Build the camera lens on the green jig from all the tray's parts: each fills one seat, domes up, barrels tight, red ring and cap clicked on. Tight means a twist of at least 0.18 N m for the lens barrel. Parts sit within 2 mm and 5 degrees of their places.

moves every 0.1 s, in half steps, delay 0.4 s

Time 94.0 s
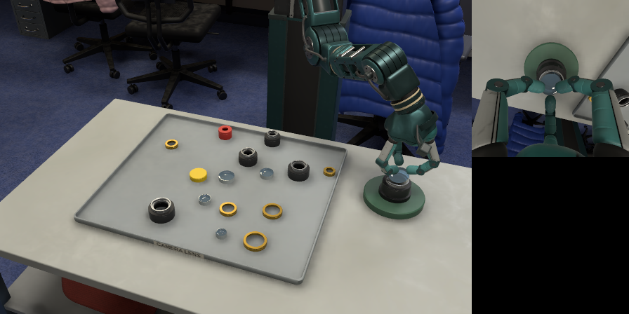C537 R583665458500600500414500552024t500479637i517510636m483510636e551625528

hold
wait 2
R502512504t500502498
R502522507t500504497i497498499m503498499
R501528506t500501498i499499497m501499497
R500526500t500501499i498499499m502499499
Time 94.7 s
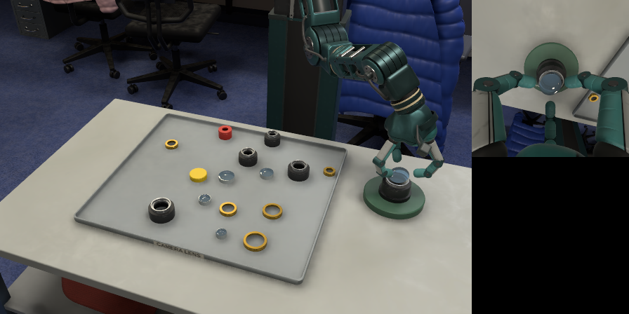C537 R583665458500600500414500552051t500466639i529517639m471517639e551625528

R500518500t500501500i498499500m502499500
Ri498499500m502499500
Rt500499501i501501499m499501499
Rt500501500i497498499m504498499
Rt500503500i495497499m505497499
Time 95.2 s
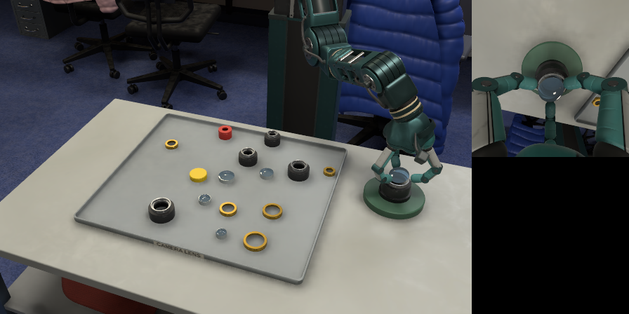C537 R584670459500600500414500552046t500469636i527516637m473516637e550626530

Ri496498500
R500500500t500506500i496498500m505497500
Rt500501499i499499499m501499499
Rt500502498i496498497m504498497
hold
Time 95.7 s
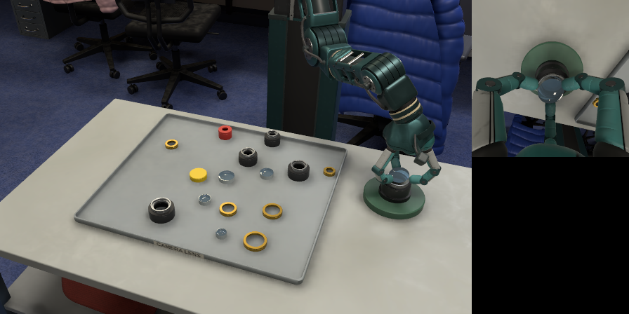C537 R584671459500600500414500552038t500471637i524514636m477513637e550627530

Ri496498498
hold
R500494500m503498499
R498490499
R497490495
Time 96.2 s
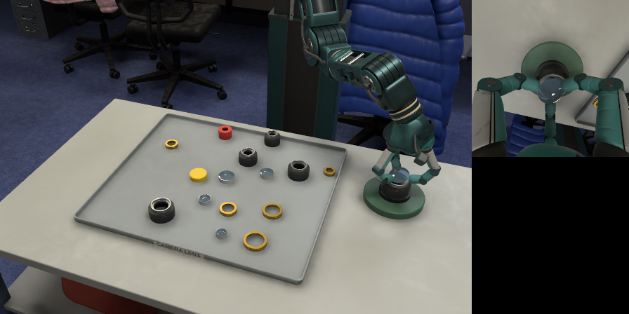C537 R584671459500600500414500552037t500472636i524514636m478513636e550627530

R491496493
hold
R497500498t500501500i497498499m503499499
Ri499499500m501500500
Rt500499500i501500500m499500500
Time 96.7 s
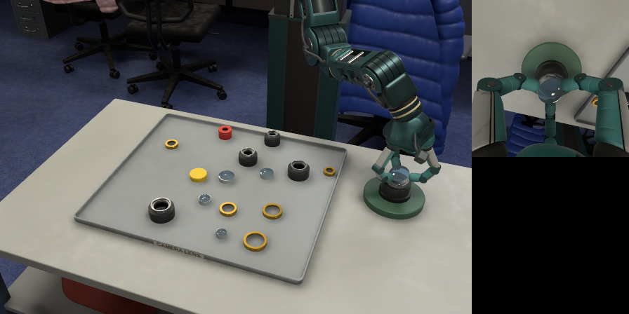C537 R583669459500600500414500552037t500472636i524514636m478513636e550626530

Rt500499500i501501500m499501500
Rt500498500i502501500m498501500
Rt500497500i503502500m498501500
Rt500496501i503502500m497502500
Rt500498500m496502500
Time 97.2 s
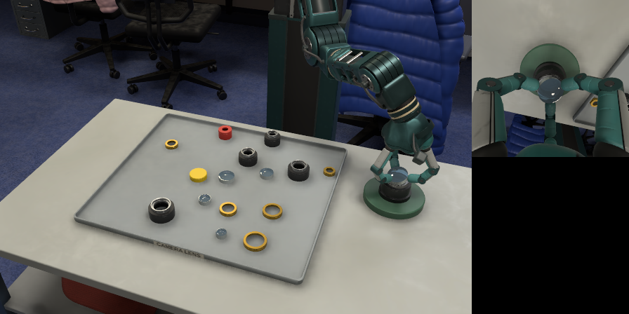C537 R583669458500600500414500552038t500472636i524514637m477513637e550626529

Rt500499500
hold
hold
R503496502t500498502i502501502m498501502
R505488504t500499502i501501501m499501501
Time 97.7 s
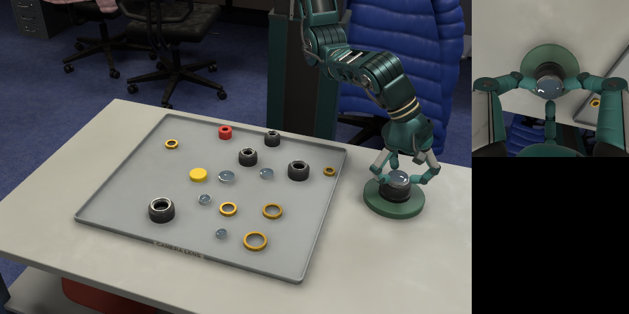C537 R582669458500600500414500552046t500468637i527516637m473515637e550626529

R496468499500502500500
R479448491500504500500
R452438480500508500500
R428438472500514500500
R413444465500516500500
R406454462500516500500
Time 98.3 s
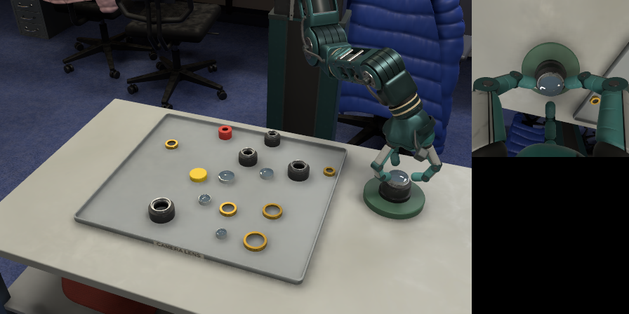C537 R583666458500600500415500552050t500467638i529516638m471517638e550626529

R404464461500516500500
R402470459500518500500
R400474460502518501500
R400478460500516500500
R400482460500516500500
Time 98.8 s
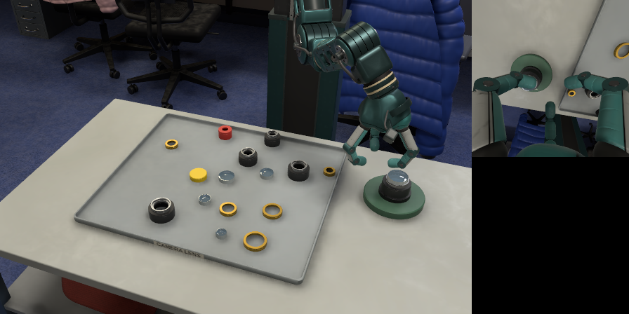C537 R565652451501600499421501561050t500467638i529516638m471517638e543621522

R399486457499516502500
R401490458499514502500
R400494460499514502500
R400502460500514500500
R404510461498512499500
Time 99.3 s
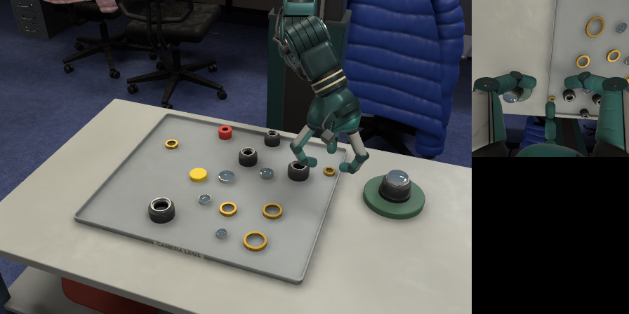C537 R539645440501600500431501573050t500467638i529516638m471517638e531613514

R425520469497508500500
R454524482499506502500
R479518491
hold
hold
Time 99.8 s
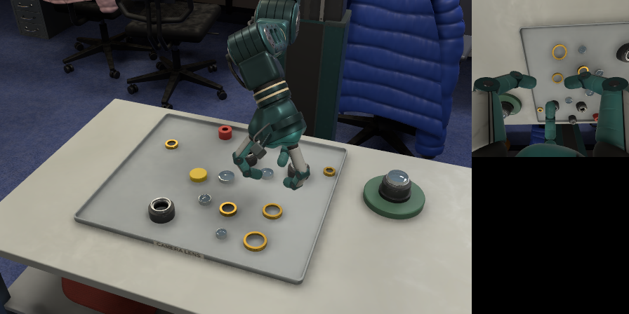C537 R513645429501600500441501581050t500467638i529516638m471517638e518600506

hold
hold
R500508500e500512503
R500522500e500526503
R502538501e500542503
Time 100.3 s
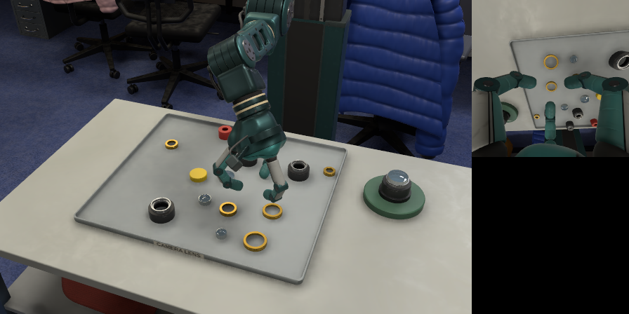C537 R507648427501600500443501582050t500467638i529517638m471517638e515595504

R501550498e502548501
R500560500e502550501
R500558500e499548502
R500548500e499548502
R500544500e500546500
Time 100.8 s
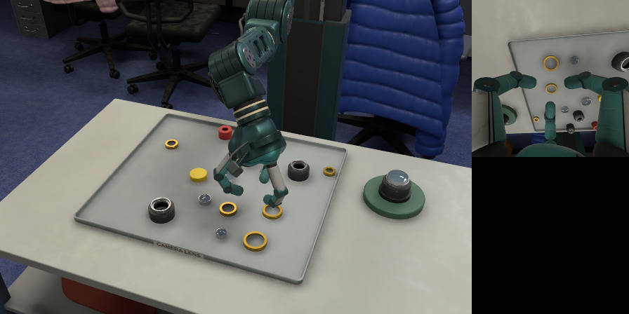C537 R507653427501600499443501582050t500467638i529517638m471517638e515600505

R500546500e500548500
R500544500e500548500
R500536500e500548500
R500522500e500534500
Re500514500
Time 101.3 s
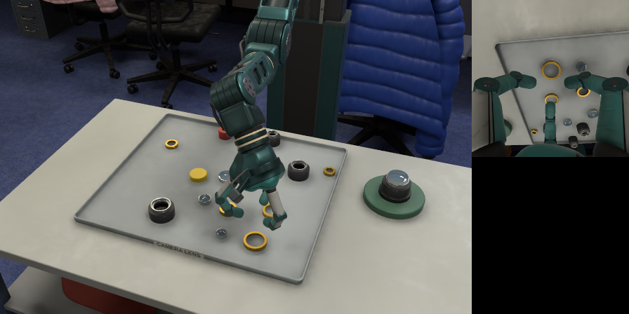C537 R507667427501600500443501582050t500467638i529517638m471517638e515613505

hold
hold
hold
hold
R498522499
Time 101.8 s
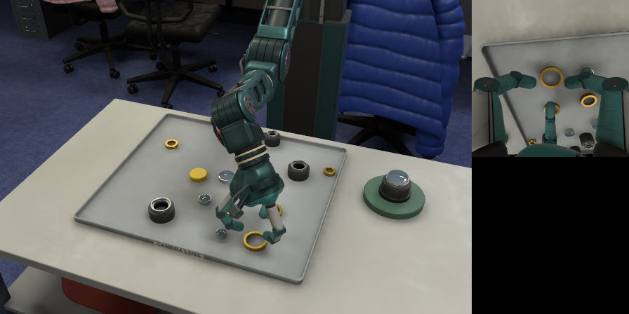C537 R507674426501600500443501582050t500467638i529517638m471517638e515622504

R498542499
R500550500
R500544500
R500532500
R501518498
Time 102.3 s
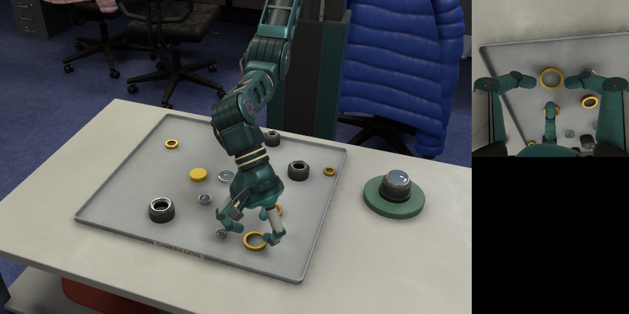C537 R507677427501600500443501582050t500467638i529517638m471517638e515622504

R500510500
hold
R500510500500500500500
Rt500503498i498499499m503498499
Rt500505498i496498499m505497499
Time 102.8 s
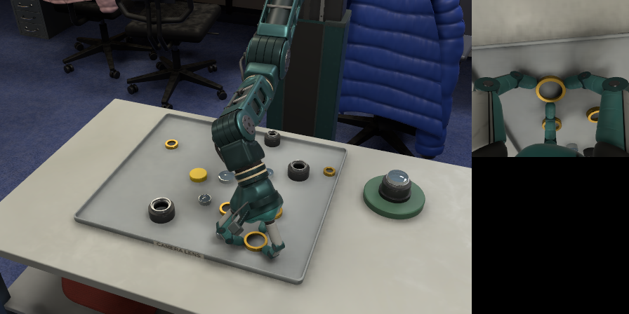C537 R507685426501600499443501582049t500467638i528516637m471517637e515621504

Rt500504499
Rt500498501i500500501m500500501
Rt500504498i491495496m508495496
Rt500512494i483490490m517490490
Rt500518490i477487484m522487484
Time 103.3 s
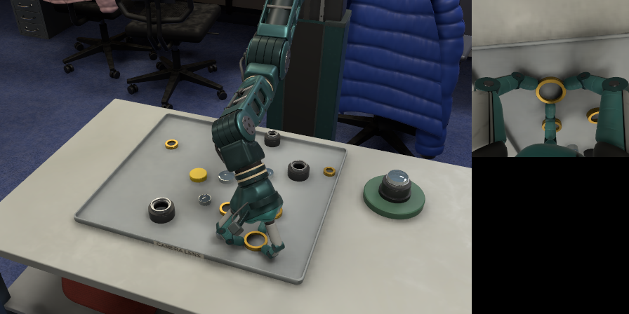C537 R507685426500600499443501582044t500470636i527516636m474515636e515622504

Rt500517491
Rm520488486
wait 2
R511478506500498500500
R524450511500496500500
R550432521500492500500
R572434531503488500500
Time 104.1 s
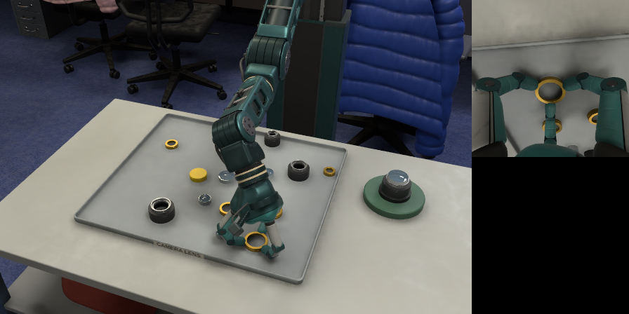C537 R507685426501600499443501582041t500470636i526515635m476514635e515622504

R589442539503484500500
R594450538500482500500
R598460541500480500500
R600466540503480500500
R602470542503478500500
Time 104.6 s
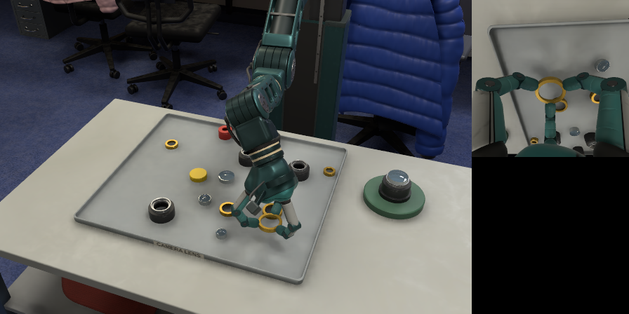C537 R516674430501600499439502579041t500471635i526515635m476514635e520630508

R602474542501478498500
R604478543501478498500
R604482543501476498500
R604488543503476500500
R605492541500476500500
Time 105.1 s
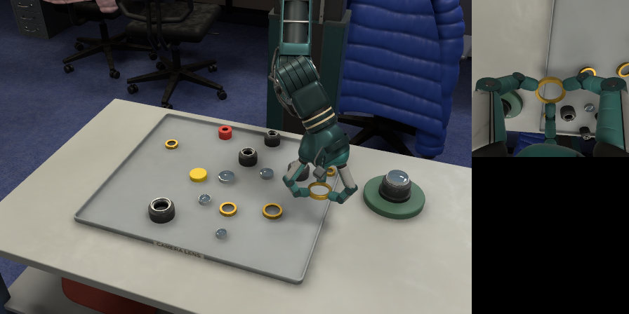C537 R541663441500600498426501567041t500471635i526515635m476514635e532637511

R603500540500476500500
R594508538501478498500t500516492i478486485m520488486
R566520529501484498500i478486485
R538526517501490498500i478486485
R515524507i478486485
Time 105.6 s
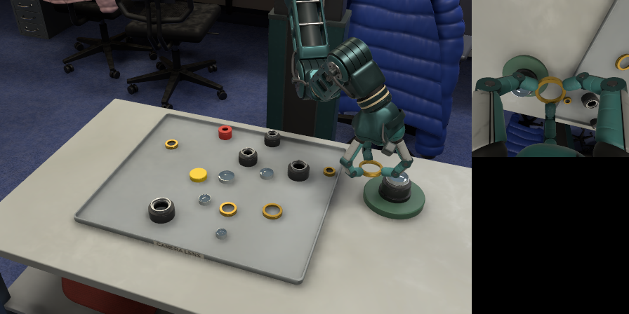C537 R568659452501600499413501550041t500471635i526515635m476514635e545640515

R504518501i478486485
R500512500i478486484
Ri478486484
Ri478486484
Ri479486484
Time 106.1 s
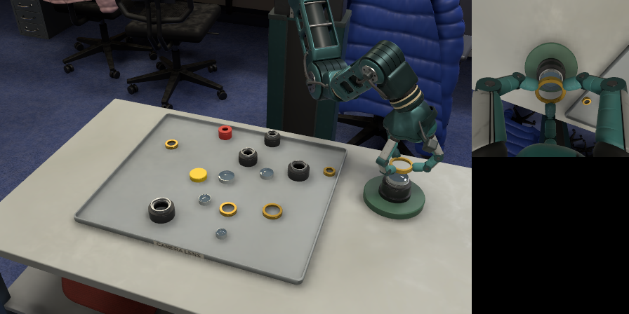C537 R583663459501600499408501539041t500471635i526515635m476514635e552643519

Ri479486484
Ri479485484
Ri479485484
R500500500i479485484
R499506502i479485484
R497514500i479485484
R496520502i479485484
R497520500i479485484
R499518502i479485484
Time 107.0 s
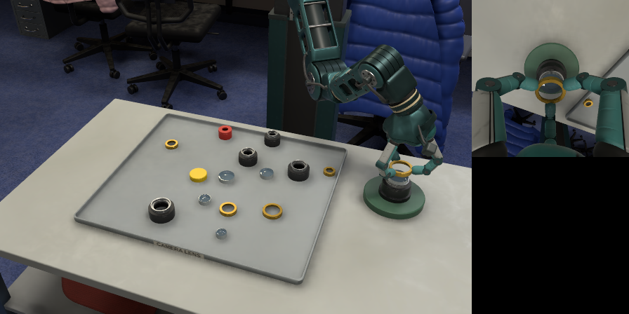C537 R583665459502600499408502539041t500471635i526515635m476514635e552644519

R500514500i479485484
R500510500t500508496i488492493m511493494
Rt500499500i499500500m501500500
R500504500i501500500m499500500
Rt500499500i501501501m499501500
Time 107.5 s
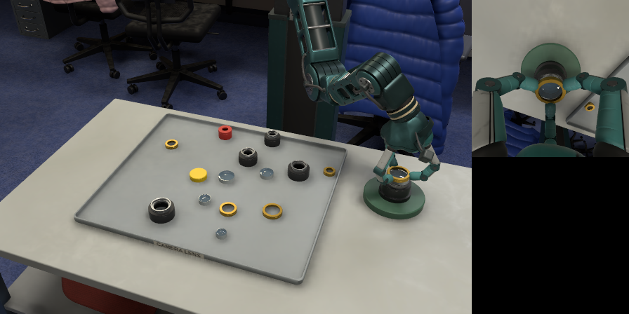C537 R583669459502600499408502539041t500471635i526515635m476514635e551645521

Rt500499501i501501502m499501500
Rt500498502i502501503m498501501
Rt500496504i503502505m497502503
Rt500497503i502501503
Rt500499502m497502503
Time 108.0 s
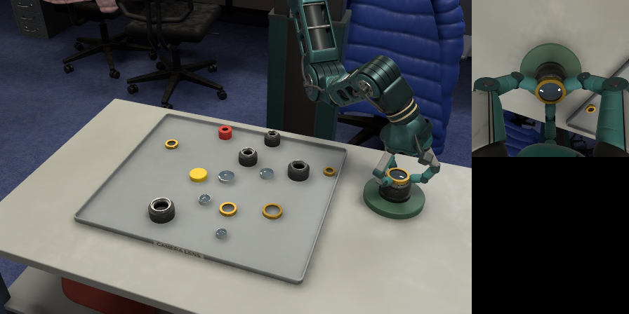C537 R583671459502600499408502539045t500469636i527516636m475515635e551646521

Rt500500501
Rm498501502
hold
hold
hold
R493474499t500496505i503502506m497502506
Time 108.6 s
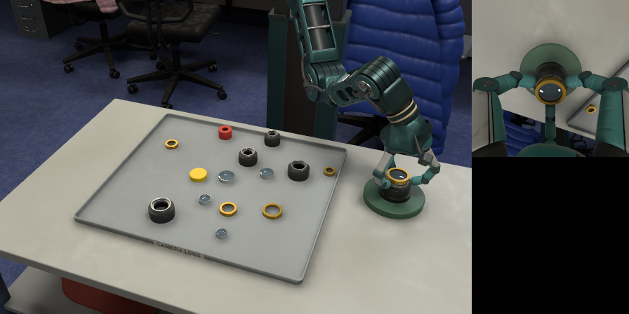C537 R583671459502600499408502539053t500465640i531518641m470517640e551646521

R481450495500504500500t500497505
R451442485500512500500i503502504
R423450478500518500500
R401460474500522500500
R396472474502524501500
R393482475502524501500t500498501
R393488478502524501500
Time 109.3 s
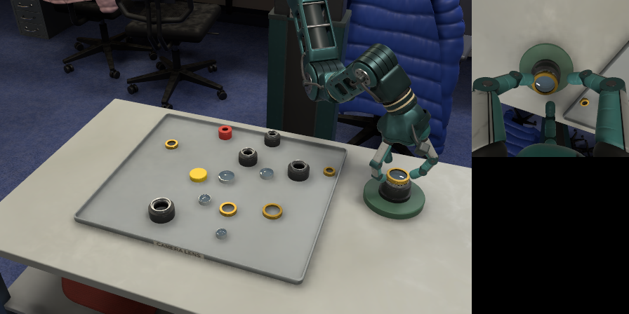C537 R580664458502600499409502541060t500462645i534519646m466519646e550643518

R392490479499526502500t500499500
R392492482499526502500
R391496483502524501500
R390498485502524501500
R390500488499524502500
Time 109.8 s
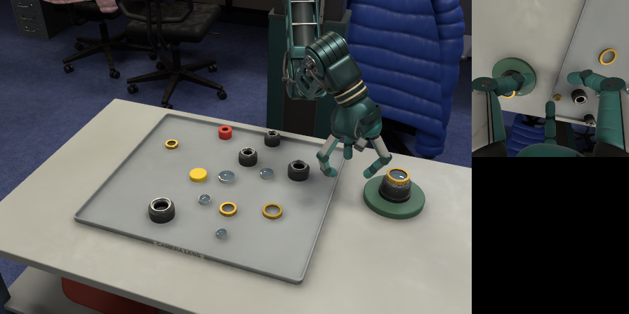C537 R552656450501600500420501560062t500461646i534520646m466520646e537639513

R391504491499524502500
R391506493500522500500
R390506495500522500500
R388508497499522502500
R390512498500522503500
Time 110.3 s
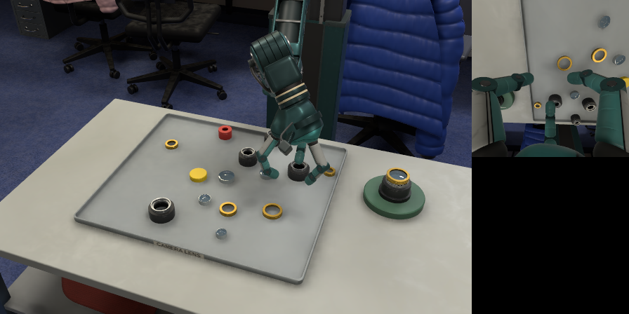C537 R523655446501600499436501577062t500461646i534520646m466520646e522636512

R392514502500522503500
R392516505500522500500
R393520508500520500500
R394526509499520502500
R400532511499518502500
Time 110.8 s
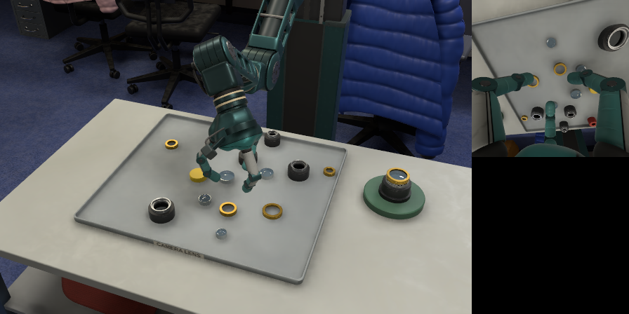C537 R494657445501600500452500588062t500461646i534520646m466520646e508632513

R410538511499516502500
R438540508499512502500
R466538504
R489528501
R498516499
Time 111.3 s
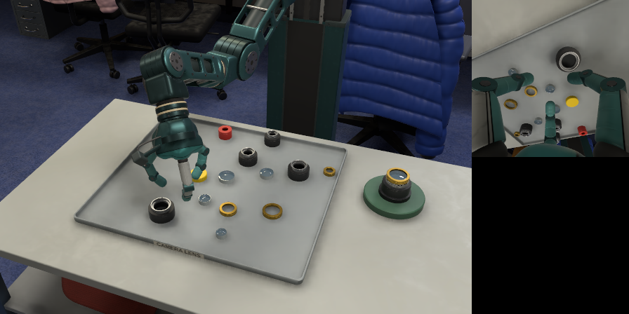C537 R467663446501600500469500595062t500461646i534520646m466520646e496625516

R501510498
hold
R500502500
hold
hold
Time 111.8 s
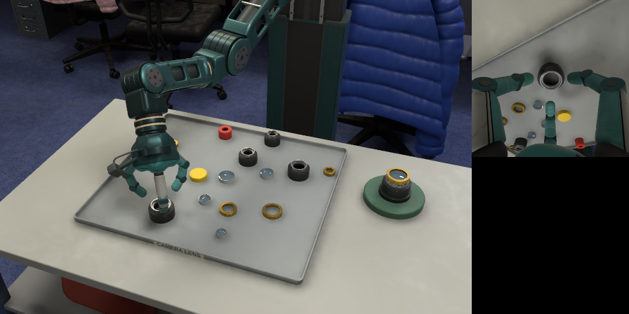C537 R457671447500600500475500597062t500461646i534520646m466520646e492624517

hold
R502520501
R502542501t500502497i497498496m502499496
R502550501t500505493i495497493m504498493
R500542500
R500526500m504498494
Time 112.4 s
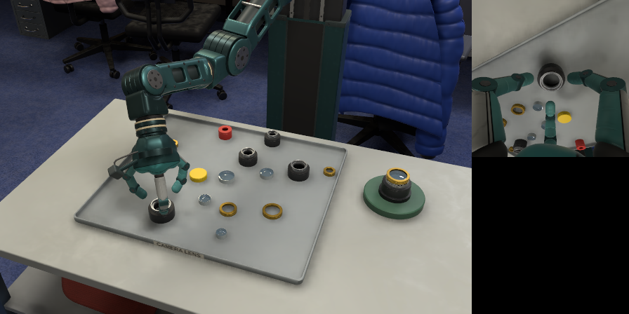C537 R458672447500600500474500597062t500461646i534520646m466520646e492624517

Rt500499502i501501502m504498496
R500502500t500497505i499500500m501500500
Rt500501503i494497497m503498500
Rt500507500i489494495m508496498
Rt500510497i487493494m511494495
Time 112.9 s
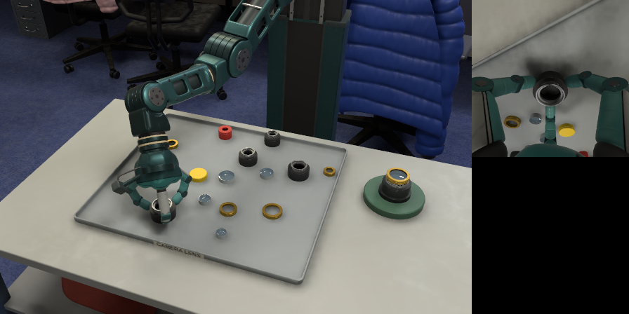C537 R458682447500600500474500597052t500465639i530517639m470517639e492625518

hold
R500492500e500490500
R500480500e500478500
R500466500e500464500
R500454503e500458500
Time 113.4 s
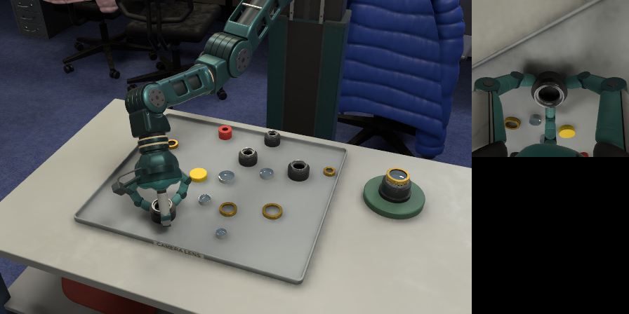C537 R458682447500600500474500597049t500465643i528516639m473516638e492625518

R502442501e500452500
R500442500e500452500
R500450500e498454499
R500454500e500454500
R500456500e500454500
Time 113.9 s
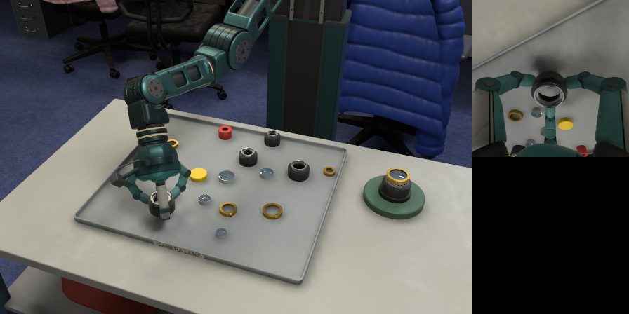C537 R458676447500600500474500597049t500465643i528516639m473515638e492619518

R500454500e500454500
R500454500e500454500
R500454500e500454500
R500456500e500454500
R500458500e500456500
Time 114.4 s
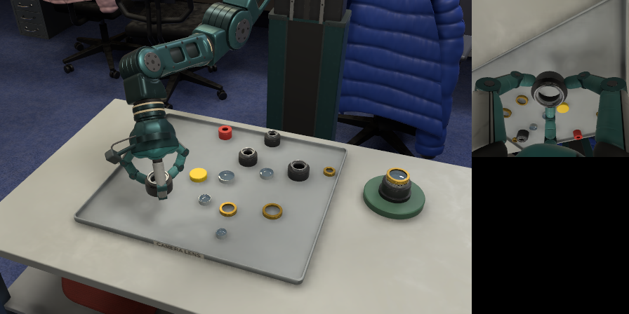C537 R458663447500600500474500597049t500465643i528516639m473515638e492607518

R500468500e500458500
R500482500e500470500
hold
hold
R500498500
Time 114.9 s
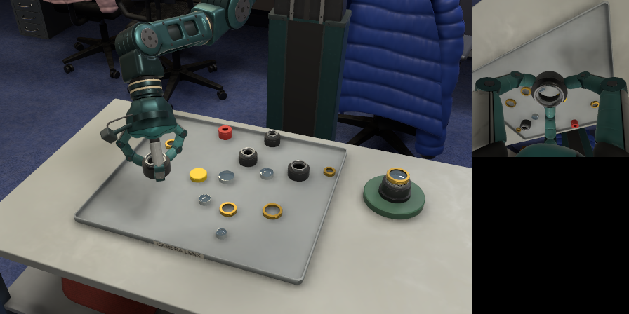C537 R458651447500600500474500597049t500465643i528516639m473515638e492595518

hold
hold
R516476502500490500500
R538456504500476500500
R568452505500458500500
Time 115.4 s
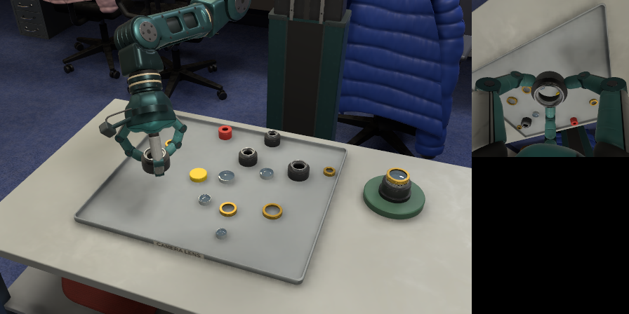C537 R458649447500600500474500597049t500465643i528516639m473515638e492591518

R591464507500444500500
R603476507501436498500t500509497i490494496
R608484508503434500500
R611492508501432498500
R612498509501434498500
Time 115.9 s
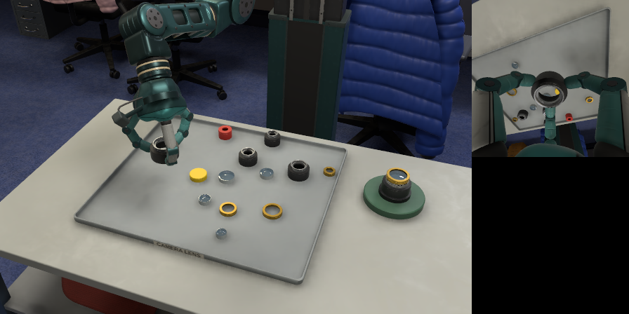C537 R465642448500600499459501591049t500465643i528516639m473515638e495594518

R612500509501442498500
R612502509501450498500
R612506509501464498500
R612508509501478498500
R612510509501482498500
